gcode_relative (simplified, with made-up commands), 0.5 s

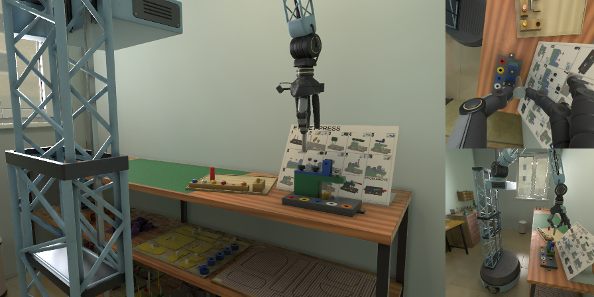R 649 -233 268, 4 1 -100, 96 28 4, 20, tips 0 -24 176, 30 100 174, 0 19 178, -30 97 175. Base. Camera -396 -732 332, 76 64 -12, 65 -76 -1

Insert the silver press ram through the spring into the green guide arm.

G91 G1 X-11.8 Y-108.5 Z-3.9 A0.0 B0.0 C0.0 S5.8
M100 (ring) 0.0 -2.3 0.6
